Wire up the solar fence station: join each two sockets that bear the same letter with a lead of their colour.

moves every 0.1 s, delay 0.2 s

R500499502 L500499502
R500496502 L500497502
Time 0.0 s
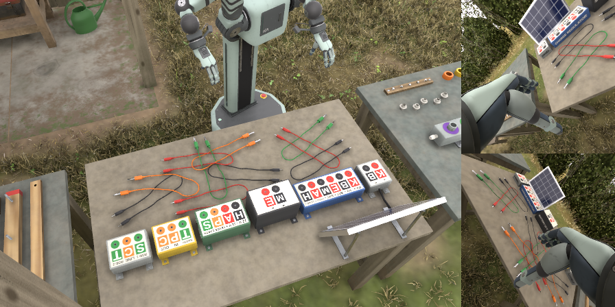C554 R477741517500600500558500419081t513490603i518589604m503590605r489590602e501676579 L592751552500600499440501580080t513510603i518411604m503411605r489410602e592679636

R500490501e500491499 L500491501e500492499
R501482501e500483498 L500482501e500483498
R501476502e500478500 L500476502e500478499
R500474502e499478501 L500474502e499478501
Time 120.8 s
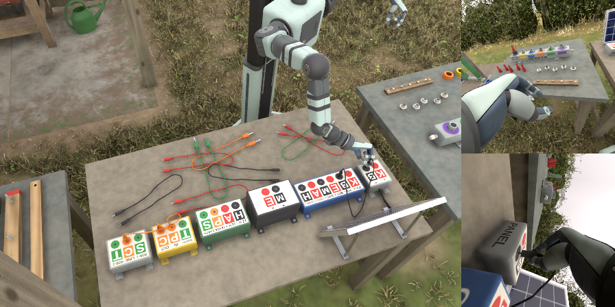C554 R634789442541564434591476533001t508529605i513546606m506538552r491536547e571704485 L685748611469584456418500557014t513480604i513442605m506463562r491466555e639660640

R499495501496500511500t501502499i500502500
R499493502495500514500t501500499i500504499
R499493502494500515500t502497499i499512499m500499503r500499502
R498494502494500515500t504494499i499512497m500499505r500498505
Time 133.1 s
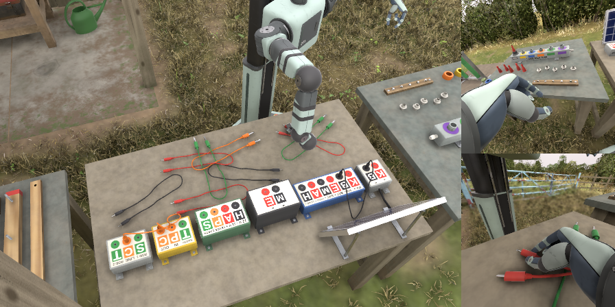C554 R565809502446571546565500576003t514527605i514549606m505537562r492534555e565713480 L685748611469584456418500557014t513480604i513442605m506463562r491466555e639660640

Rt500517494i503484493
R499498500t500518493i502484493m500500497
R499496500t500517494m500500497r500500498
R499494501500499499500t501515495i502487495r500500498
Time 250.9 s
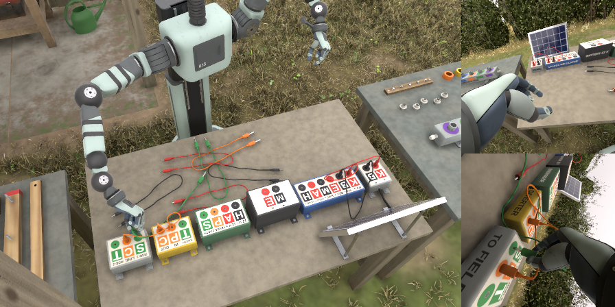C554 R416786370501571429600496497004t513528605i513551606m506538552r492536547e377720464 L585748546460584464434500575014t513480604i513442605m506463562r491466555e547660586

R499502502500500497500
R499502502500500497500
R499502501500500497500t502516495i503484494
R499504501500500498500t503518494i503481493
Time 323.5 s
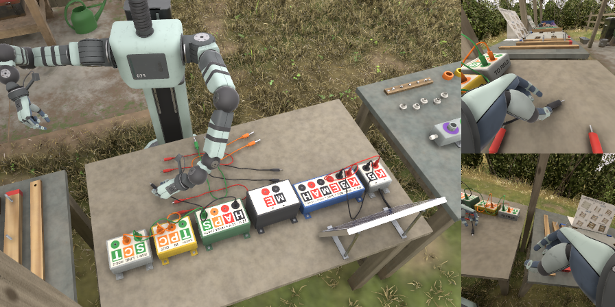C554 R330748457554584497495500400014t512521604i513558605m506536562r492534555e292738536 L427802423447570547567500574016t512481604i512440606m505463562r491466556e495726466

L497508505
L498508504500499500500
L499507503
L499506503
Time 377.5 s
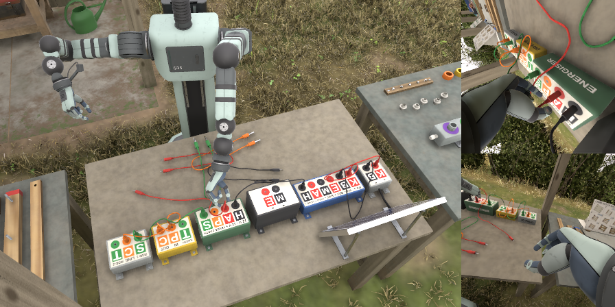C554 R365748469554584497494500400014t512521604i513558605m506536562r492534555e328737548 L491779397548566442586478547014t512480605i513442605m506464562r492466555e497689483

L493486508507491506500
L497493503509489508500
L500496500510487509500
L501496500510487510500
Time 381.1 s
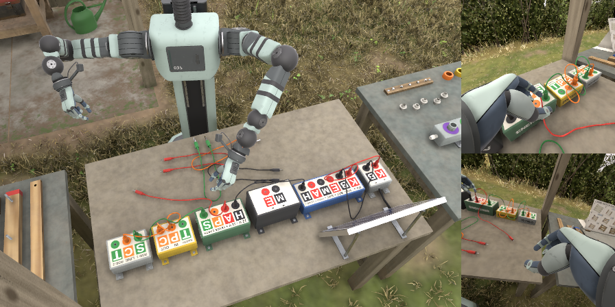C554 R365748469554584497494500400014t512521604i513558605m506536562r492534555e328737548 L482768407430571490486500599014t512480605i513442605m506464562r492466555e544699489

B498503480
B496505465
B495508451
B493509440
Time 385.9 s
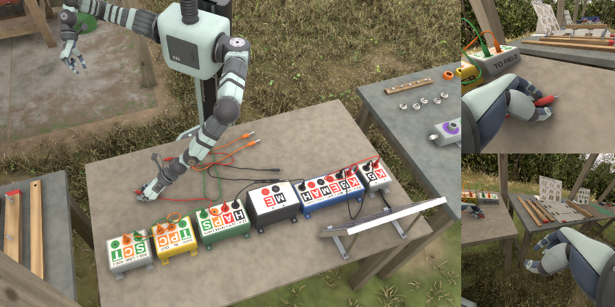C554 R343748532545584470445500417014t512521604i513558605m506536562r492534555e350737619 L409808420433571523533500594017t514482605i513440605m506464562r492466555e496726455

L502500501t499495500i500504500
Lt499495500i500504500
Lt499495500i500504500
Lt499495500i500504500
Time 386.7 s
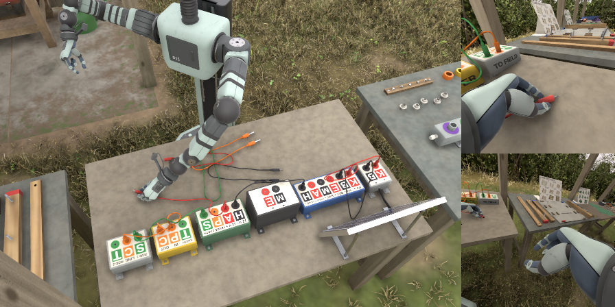C554 R343748532545584470445500417014t512521604i513558605m506536562r492534555e350737619 L409808421433571523533500594002t514471605i513448606m506464562r492466555e496726454

L501501501t500490496i501510496m500500499r500500499
L501499501t501484493i503516493m500500497r500500497
L501496501t501482493i503517493
L501493500t501486495i502514495m500500497
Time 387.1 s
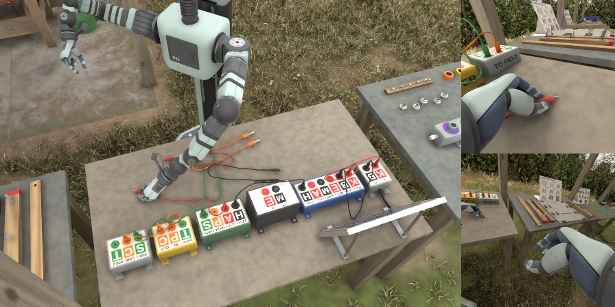C554 R343748532545584470445500417014t512521604i513558605m506536562r492534555e350737619 L409808421434571523533500594000t514470604i513450605m506464561r492466554e496726454

L501492500t500491497i501508497m500500497r500500498
L501494501t500492498i501507498r500500498
Lm500500497r500500498
Lt501492498r500500498
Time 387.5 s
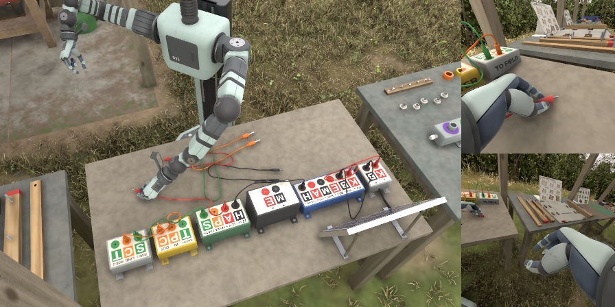C554 R343748532545584470445500417014t512521604i513558605m506536562r492534555e350737619 L409805421434571523533500594001t513470604i513449605m506464557r492466551e496724454

Lm500500498r500500498
L501498500t501491497i501509497m500499498r500499498
L502493500t501489496i502511496
L504486501r500499499
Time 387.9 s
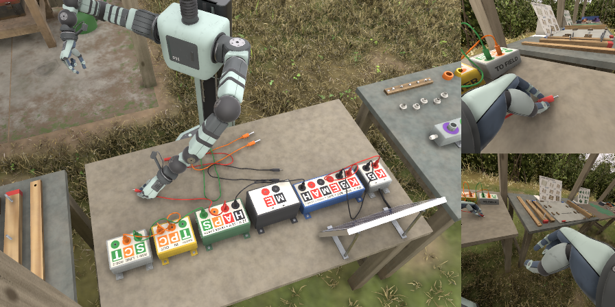C554 R343748532545584470445500417014t512521604i513558605m506536562r492534555e350737619 L409805421434571523533500594001t513470605i513449605m506463555r492466549e496724454

L507480501499501499500t501488496i502512496m500499499r500499499
L511478501499502498500
L516477502498503496500
L522475502497505493500e518472504
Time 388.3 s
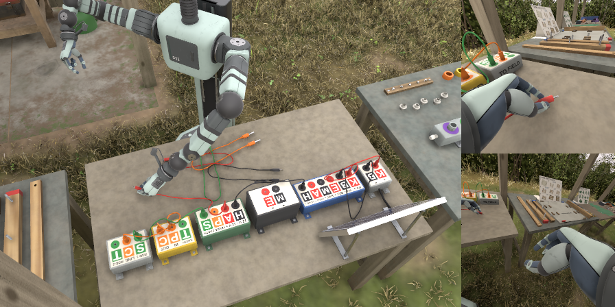C554 R343748532545584470445500417014t512521604i513558605m506536562r492534555e350737619 L412798421435572523534500594001t513469604i513449605m506462553r492464548e500717455

L531474503496507490500e522469506
L538475504495507489500
L544477505495508488500
L547479505494508488500t502487496i502513496
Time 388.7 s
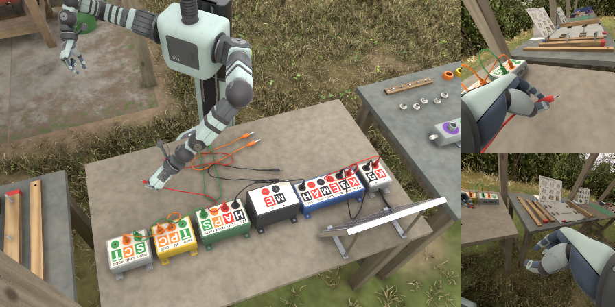C554 R343748532545584470445500417014t512521604i513558605m506536562r492534555e350737619 L425788422447582523542501591001t513469604i513449605m506462553r492464547e509704457

L549482505493508488500t502485494i503515494
L550484505493509488500t502482493i503518493
L550486504493509488500t502480491i503520491
L550488505492508488500t503478490i504522490
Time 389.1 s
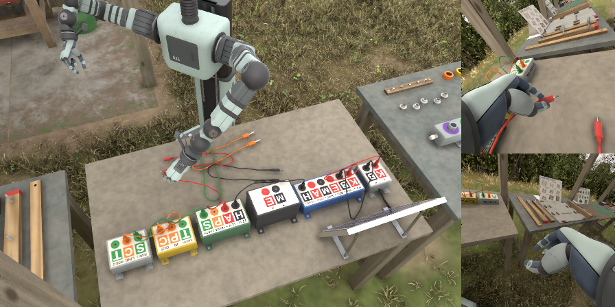C554 R343748532545584470445500417014t512521604i513558605m506536562r492534555e350737619 L446780424466592520553501585001t514469604i513450605m506462553r492464547e522691464

L551490505492508489500t503476488i503524488
L551491505492508489500t504477489i500525487
L551492505491509489500t506480491i502522490r500500499
L551494505490509489500t506478490i503523489
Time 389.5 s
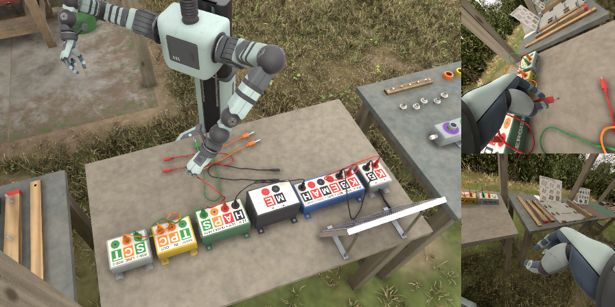C554 R343748532545584470445500417014t512521604i513558605m506536562r492534555e350737619 L468776425484598511562502578000t512468604i515450605m506462553r492464547e534684474

L551495504490508490500t505479491i503521491
L551495504490508490500t501486495i502514495m500500499
L551497505490508490500t500489496i501511496e513488524
L552498505490508491500e499482520
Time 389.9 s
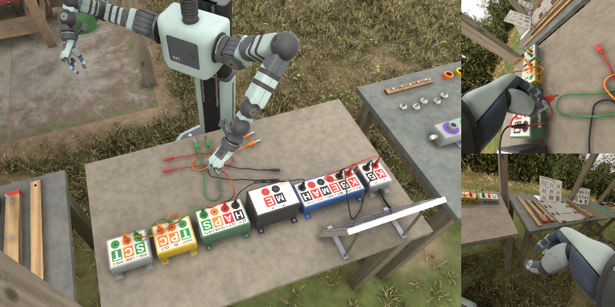C554 R343748532545584470445500417014t512521604i513558605m506536562r492534555e350737619 L491774426500600497572502569001t515469604i515450605m506462553r492464546e544680485

L552498504489508491500e488479515
L552498503489508491500e487483509
L553500503489507492500e490490504
L554502503488507492500e493497498
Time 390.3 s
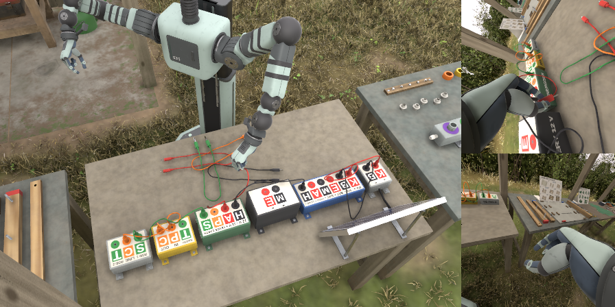C554 R343748532545584470445500417014t512521604i513558605m506536562r492534555e350737619 L514773427512597480580502560001t515469604i513449605m506462552r492464546e542673492

L554503503488508493500e496503493
L554503503488508493500e500509488
L554504502487507493500e506516485
L553505502487507494500e512523483
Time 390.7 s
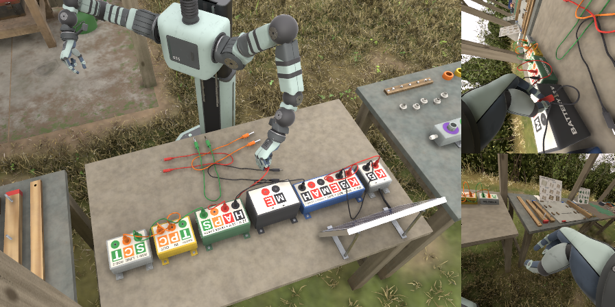C554 R343748532545584470445500417014t512521604i513558605m506536562r492534555e350737619 L537773428519591462587503550001t515469604i513449605m506462552r492464546e540673489

L553507501487507494500e518531483
L553509499487508495500t500488496i502513495e527536490
L551512497487508495500t500489497i502512496
L547515496487507496500t500488496i502513496
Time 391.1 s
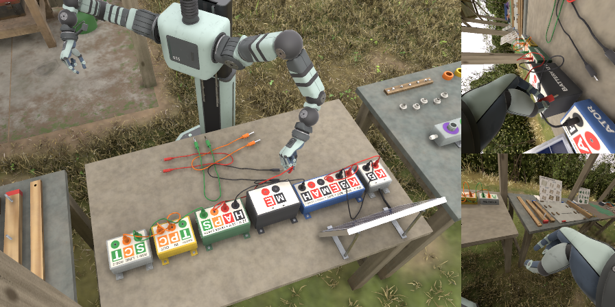C554 R343747532545584470445500417014t512521604i513558605m506536562r492534555e350737619 L560776427521580443592503539001t515469604i513450605m506462552r492464546e548685483

L535517494491504497500t501488496i502511496
L522516492t501486495i502514495
L510509494t501488496i502512496
L502503498499500500500t500487496
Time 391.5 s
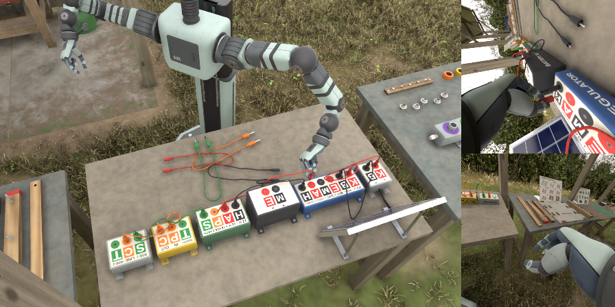C554 R343747532545584470445500417014t512521604i513558605m506536562r492534555e350737619 L576783424520571433595503532001t514470605i513450605m506462552r492464546e561701486

hold
hold
hold
hold
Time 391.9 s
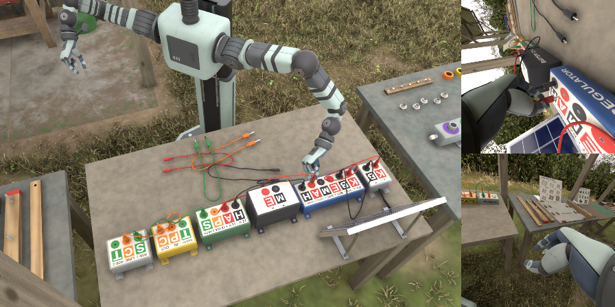C554 R343747532545584470445500417014t512521604i513558605m506536562r492534555e350737619 L576784423520571432595503531001t513469605i513449606m506462552r492464546e561702487

hold
L499499501
hold
hold
hold
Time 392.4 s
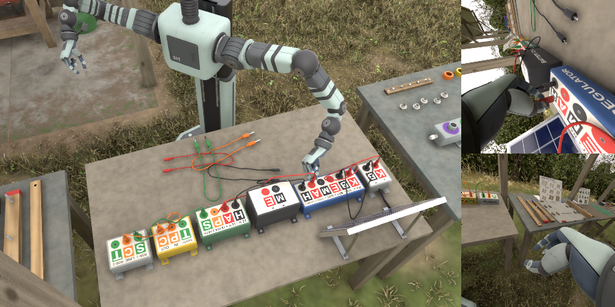C554 R343747532545584470445500417014t512521604i513558605m506536562r492534555e350737619 L576784423520571432595503532001t513469605i513449606m506462552r492464546e561702486

L502504503500500501500
L502507504500500502500
L502505504499500502500
L501501502
hold
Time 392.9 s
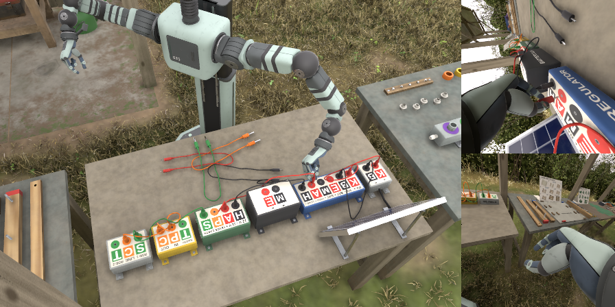C554 R343747532545584470445500417014t512521604i513558605m506536562r492534555e350737619 L576786424519571432595505532001t513469605i513449606m506462552r492464546e563705487

hold
hold
hold
L500500501
L500501501
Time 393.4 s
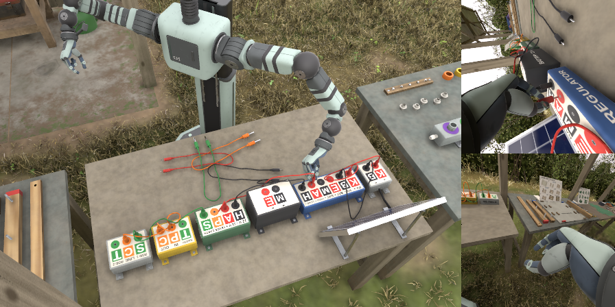C554 R343747532545584470445500417014t512521604i513558605m506536562r492534555e350737619 L576786424519571432595506531001t513469605i513449606m506462552r492464546e563705487

L500503501
L500504501
L500503501
Lt501488496i502511496
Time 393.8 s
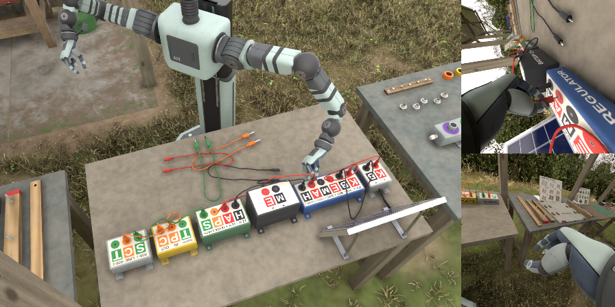C554 R343747532545584470445500417014t512521604i513558605m506536562r492534555e350737619 L576787424519571432595506531001t513469605i513449606m506462552r492464546e563706487

hold
hold
L501501502499500504500
L502503502498500506500
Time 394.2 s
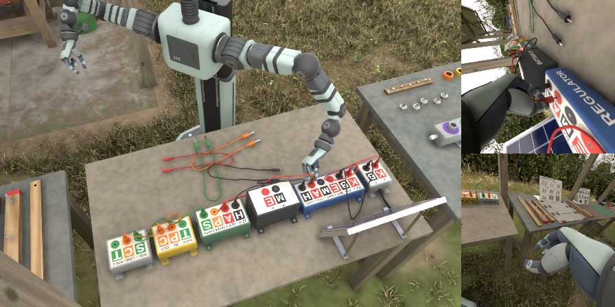C554 R343747532545584470445500417014t512521604i513558605m506536562r492534555e350737619 L576788424519571432595506531001t513469605i513449605m506462552r492464546e563706487

L502503502498500505500
L501503502498500504500t502486495i502514495
L501503501t503484494i503516494
L501503501499500502500t503482493i503518493
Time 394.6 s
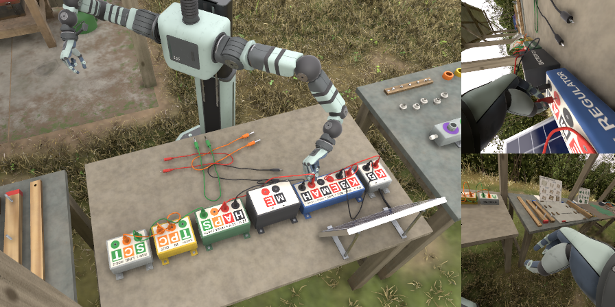C554 R343747532545584470445500417014t512521604i513558605m506536562r492534555e350737619 L577788425513570429594514531001t511469605i513449605m506462552r492464546e566711489

L501504501500499503500t504480492i503520492
L502505501500499503500t504478490i503522490
Li503523490
L502500500t505478490
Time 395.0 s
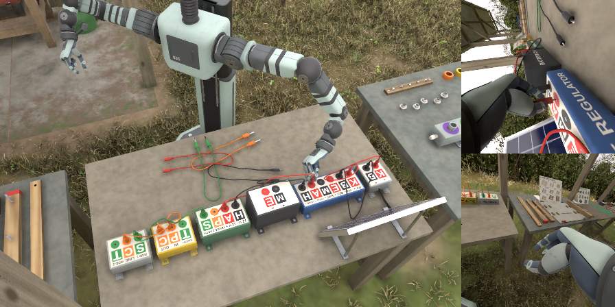C554 R343748532545584470445500417014t512521604i513558605m506536562r492534555e350737619 L577789425511569429593517531000t510468604i514450605m506462552r492464546e567713490

Le498500497
hold
L501500501
hold
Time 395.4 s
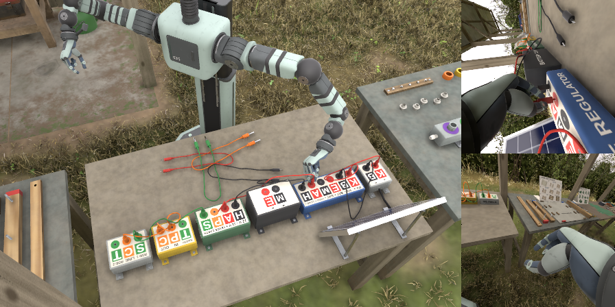C554 R343748532545584470445500417014t512521604i513558605m506536562r492534555e350737619 L577789425511569429593518531000t510467604i515450606m506462552r492464546e567714489

Lm500500501
L500499501t504485494i501517493m500501503r500500502
L500499500t503498498i499506497m499501505r500501504
L500499500t502508500i498497499m499501508r500503506
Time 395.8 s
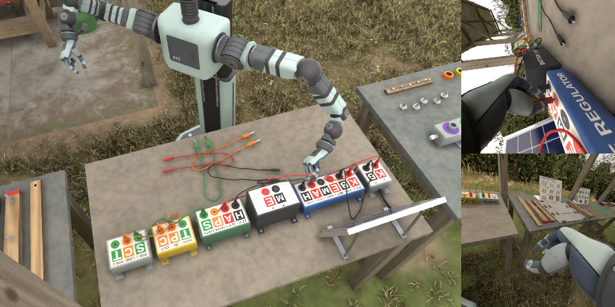C554 R343747532545584470445500417014t512521604i513558605m506536562r492534555e350737619 L577789425511569429593518531000t511468604i515450606m506462553r492464547e567714489

L500498501500500499500t502508500i498495500m500500505r500502506
L499496500501500495500t501507501m500499503r500500505
L499495500503500490500t501504500m500500502r500500503
L498494499504500487500t500501500
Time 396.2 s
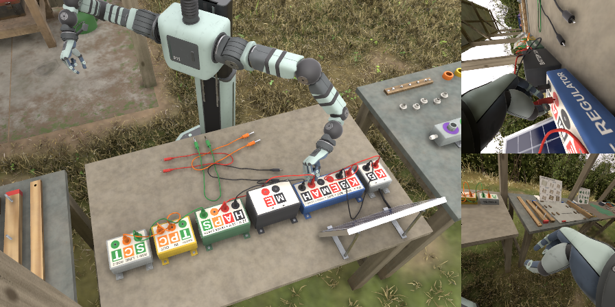C554 R343747532545584470445500417014t512521604i513558605m506536562r492534555e350737619 L577789425513570429594515532009t513476604i513445605m505463560r492466554e566711488

L497493500504501487500r500500501
L498493500504501488500i500501500m500500501
L499494500505500488500
L499495500504500487500m500500501
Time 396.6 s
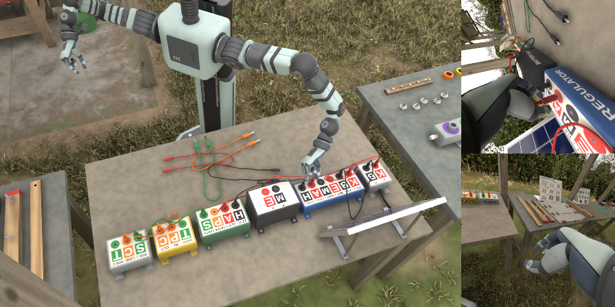C554 R343747532545584470445500417014t512521604i513558605m506536562r492534555e350737619 L576786424526570433595495531010t513477604i513445605m505463562r492466556e559701483

L498495500504500488500
L499496500
L500498500501500498500
L501499501
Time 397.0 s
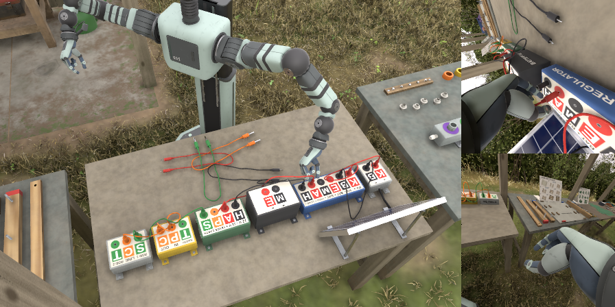C554 R343748531545584470445500417014t512521604i513558605m506536562r492534555e350737619 L576784424537569437593479531009t513477604i513445605m505463562r492466556e551694479

hold
Lt500499500i500502500
L499500500t500496500i500505500
L499500499t500496500i500505500
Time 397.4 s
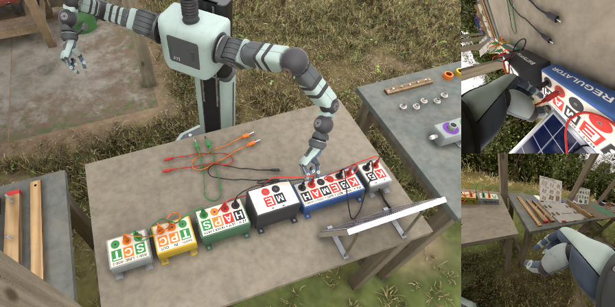C554 R343747532545584470445500417014t512521604i513558605m506536562r492534555e350737619 L576784424537569437593478531009t513477604i513446606m505463562r492466556e551694479

L500500499t500496500i501506500
Lt500496500i501506500
Lt500496500i501506500
Lt500496500i500500499
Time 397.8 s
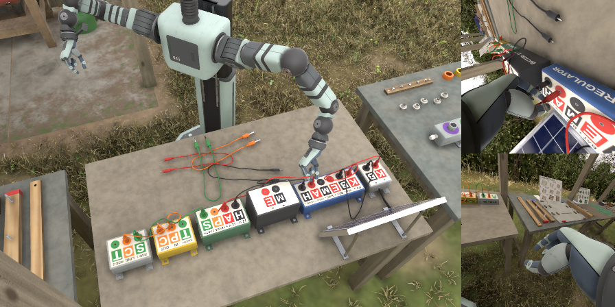C554 R343747532545584470445500417014t512521604i513558605m506536562r492534555e350737619 L575785423537569437593478531001t513472604i514452606m505463562r492466556e551694479

Lt500499500i500502499
Lt500493498i501510497m500500499r500500499
L501500501t501487495i503517494m500500497r500500497
Lt502483494i504520492
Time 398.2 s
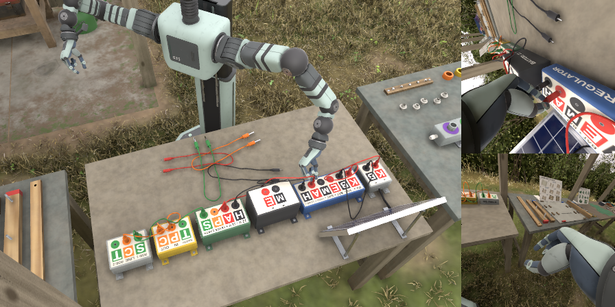C554 R343747532545584470445500417014t512521604i513558605m506536562r492534555e350737619 L575785423537569437593479531000t513470604i513453606m505463562r492466556e551694479

L503504503i503519491m500500497
L504509503t500488495i500514494m500500497r500500498
L504511503t501493498i502508498r500500498
L505514503m500500498r500500498
